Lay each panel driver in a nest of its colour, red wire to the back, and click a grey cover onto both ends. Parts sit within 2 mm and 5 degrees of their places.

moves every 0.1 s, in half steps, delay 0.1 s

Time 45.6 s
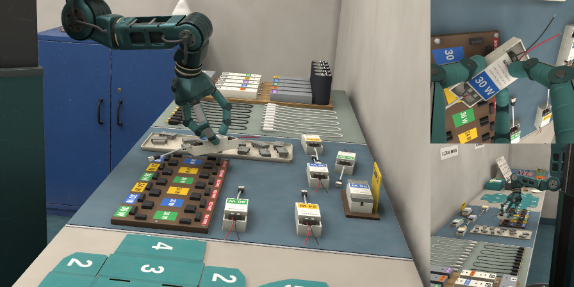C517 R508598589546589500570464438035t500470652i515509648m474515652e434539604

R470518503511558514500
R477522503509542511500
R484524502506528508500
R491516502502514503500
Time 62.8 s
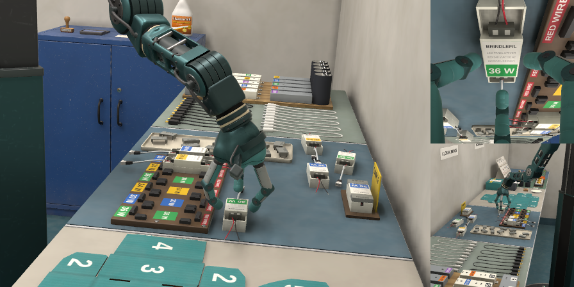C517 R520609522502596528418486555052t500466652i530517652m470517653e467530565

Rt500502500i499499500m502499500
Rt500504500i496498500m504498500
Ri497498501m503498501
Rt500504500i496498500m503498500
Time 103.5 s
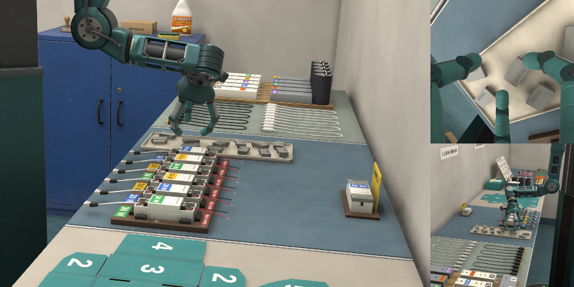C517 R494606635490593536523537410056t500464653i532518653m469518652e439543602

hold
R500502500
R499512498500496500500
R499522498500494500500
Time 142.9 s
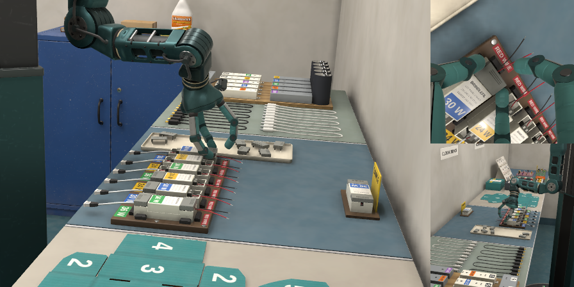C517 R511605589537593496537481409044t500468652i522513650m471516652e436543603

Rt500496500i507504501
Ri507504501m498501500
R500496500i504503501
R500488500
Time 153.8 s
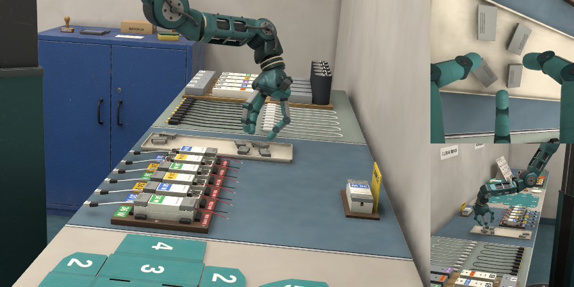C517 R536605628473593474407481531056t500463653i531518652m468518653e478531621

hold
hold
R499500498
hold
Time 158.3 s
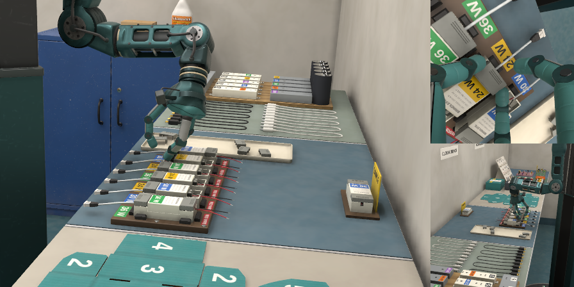C517 R482604576463593503464482592041t500469653i521512650m473516653e432543603

R500506500t500498499i502501500m499501499
Rt500498499i503502500m498501499
Rt500496500i504502500m496502500
Rm497502500
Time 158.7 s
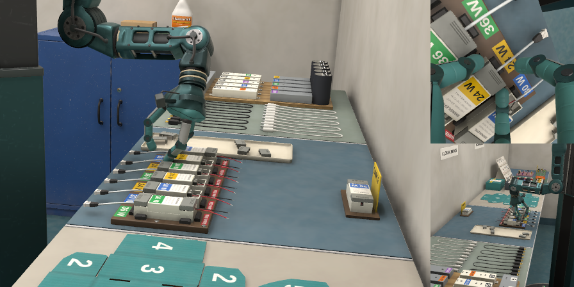C517 R482605576463593503464482591045t500467652i523513650m472516652e432543603

Ri506503501
Ri506503501
R500490500i505503502
R500476503
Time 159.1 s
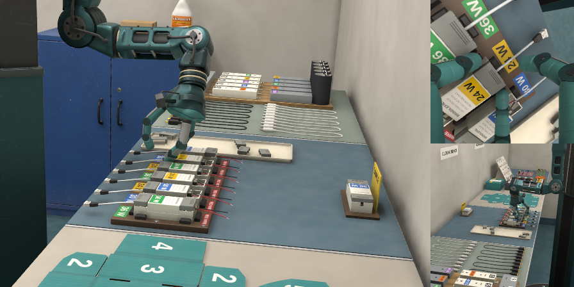C517 R482605576463593503464482591053t500464652i528516651m469518652e432543603

R497466512498488504500i502501501
R495464526496474505500
R493470543495458509500
R490476556494446515500
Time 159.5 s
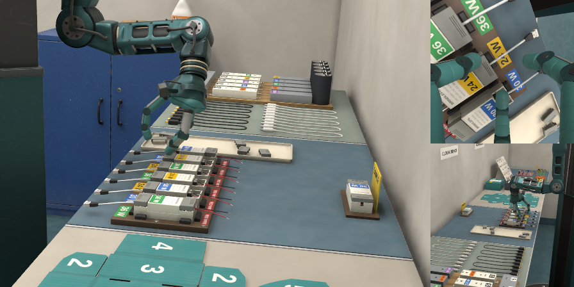C517 R481599579461592499456483588056t500463652i531518652m469518652e431543603

R489484564495436516500
R489490567495432516500
R488496570495430516500
R490498571495430514500
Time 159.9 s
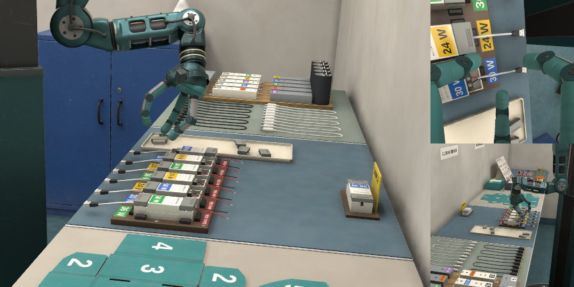C517 R479595592458587473422480559056t500463652i531518652m469518652e427542597

R488502573497428512500
R488504573497428512500
R488508573496426511500
R489512574498426507500
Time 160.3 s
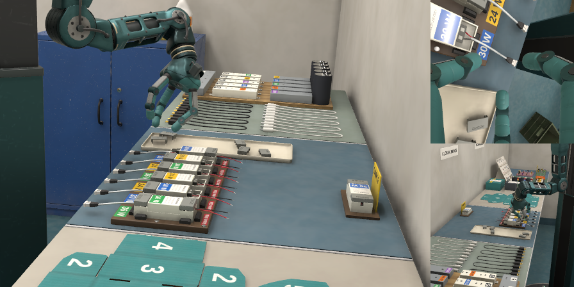C517 R477595604467582453406474520056t500463652i531518652m469518652e428542593

R488516575498424504500
R486520574498426504500
R487526568498434501500
R490532559498444501500
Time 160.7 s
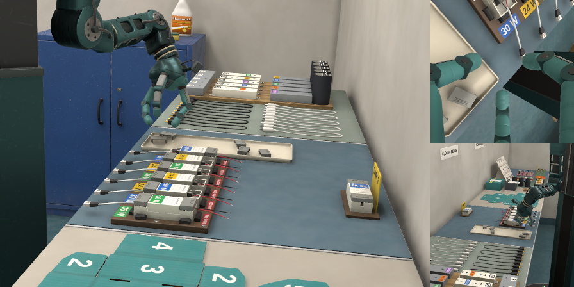C517 R476598620497579439411470465056t500463652i531518652m469518652e434542590

R493536543500460503500
R495536526500474503500
R499524511501488502500
hold
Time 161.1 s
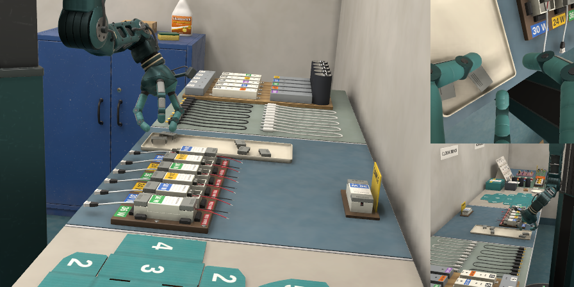C517 R475604628512578439423469445056t500463652i531518652m469518652e435542591

hold
R500500500
R501500502500502500500
R501506502500510500500
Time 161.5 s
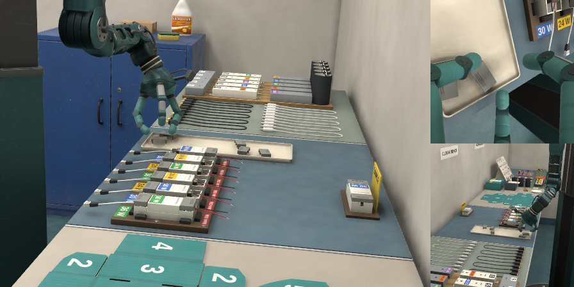C517 R475605628513579440424469443056t500463652i531518652m469518652e435542591

R501510502500516500500
R501512502500512500500
R503510500500506500500
R511508501
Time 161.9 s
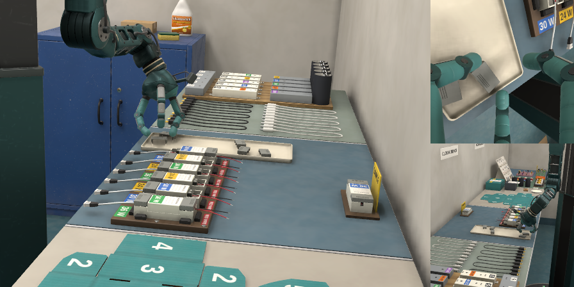C517 R475607629508579439419469449056t500463652i531518652m469518652e436543593

R520504502
R525502503
R525502503
R514506502
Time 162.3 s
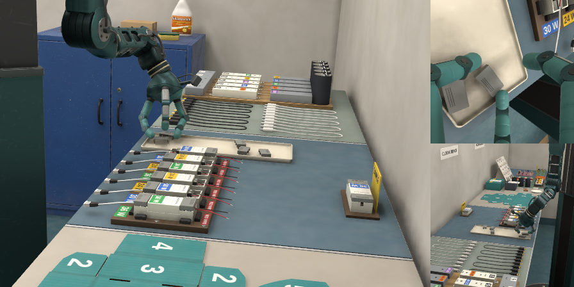C517 R478608629508579439419469450056t500463652i531518652m469518652e436543595

R501510502t500502500i498499500m502499500
R494512499t500505500i496498500m503498501
R496508498
R499506498t500505500i496498500m504498500
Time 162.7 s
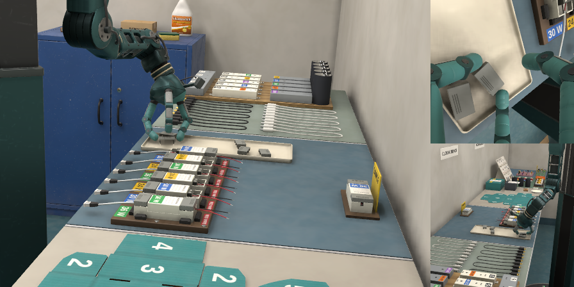C517 R479610629508579439419469450051t500467652i529517652m471517652e436543596

R500502500t500502500i499499500m502499500
Rt500503499i496498499m505497498
Rt500505498i494497498m507496497
hold
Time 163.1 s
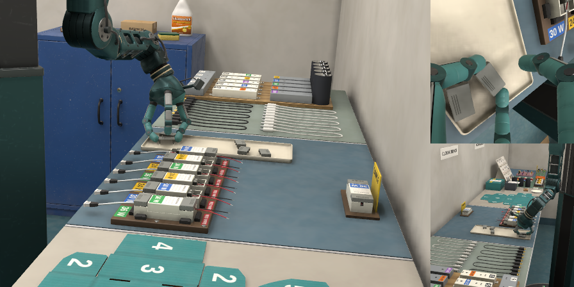C517 R479610629508579439419469450046t500469652i527515652m472516653e436543596

Rt500506498i495497498m507496498
R500498500
R499484498502500499500t500505499i499499500
R501468492502504499500
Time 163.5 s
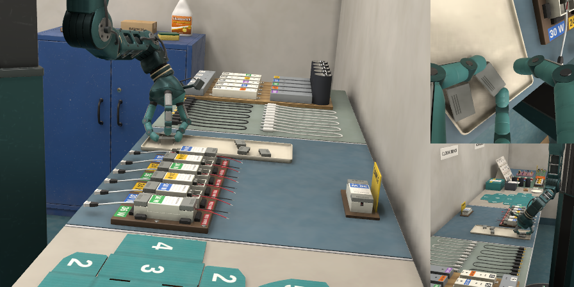C517 R479610629508579439419469450040t500470652i521512650m473516652e436543596

R508460471500518500500
R515460448498532501500
R521466426497546502500
R525474412496554501500
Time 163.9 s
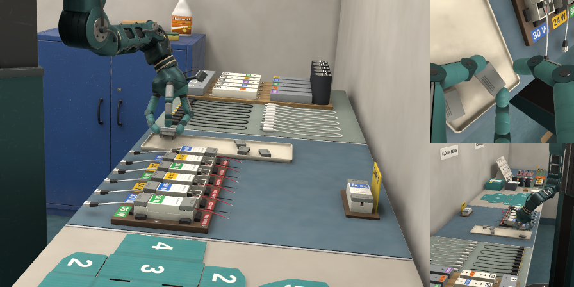C517 R481603624501579439414469459040t500469652i520512650m473515652e435543594

R526482404493560501500
R526486404493560501500
R528488405493560501500
R528490405492560499500
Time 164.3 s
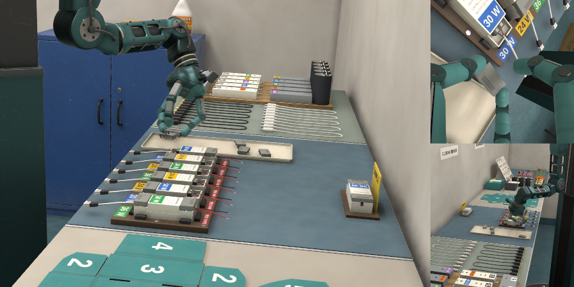C517 R485599603472577443405467503040t500469652i520512650m473515652e432543598

R526492404492560499500
R528494402493558498500
R528496399495558496500
R529498397496560495500
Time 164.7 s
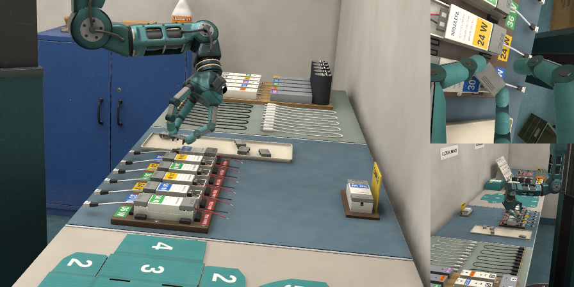C517 R490597584450575457415469543040t500469652i520512650m473515652e441543602

R531500393496560495500
R531502390499560496500
R532504389501558494500
R531508390502556493500
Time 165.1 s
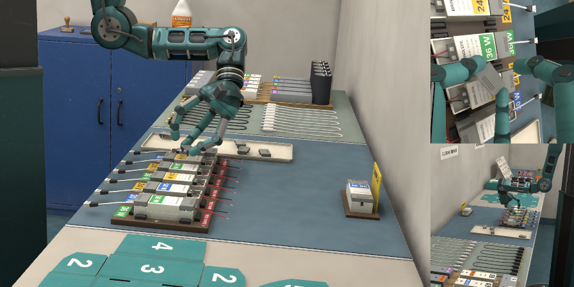C517 R495597563438576481440470575040t500469652i520512650m473515652e458541598

R527510401502548493500
R522512417504540495500
R515514445503526498500
R509514470502516499500
